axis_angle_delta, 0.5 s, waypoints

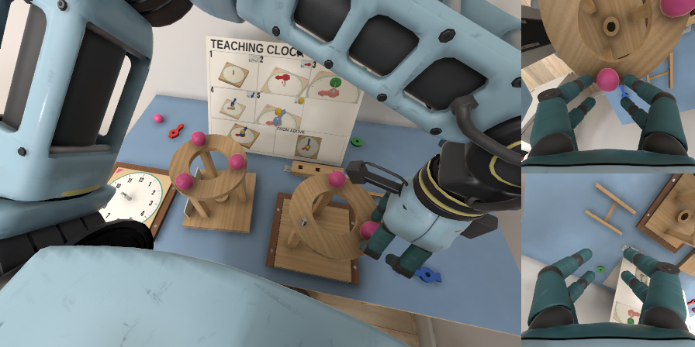R 483 -202 250, 0 0 -100, -66 75 0, 40, tips 18 -29 131, 19 28 131, -19 27 130, -19 -28 131. L 261 -123 206, -2 -8 -100, 98 -22 0, 39, tips 19 27 131, 19 -28 131, -19 -27 131, -19 27 131. Head 21 58. Camera 117 24 517, 49 19 -85, 36 -93 0

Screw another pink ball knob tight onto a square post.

right position: 0.0 0.0 0.0; rotation: -0.98 -0.16 -0.07 0.1; thumb: 0.0 0.0 0.0; index: 0.0 0.0 0.0; middle: 0.0 0.0 0.0; ring: 0.0 0.0 0.0
left position: 1.9 1.0 0.0; rotation: 0.00 0.00 1.00 76.3; gripper: 3.9; thumb: 0.0 0.0 0.0; index: 0.0 0.0 0.0; middle: 0.0 0.0 0.0; ring: 0.0 0.0 0.0
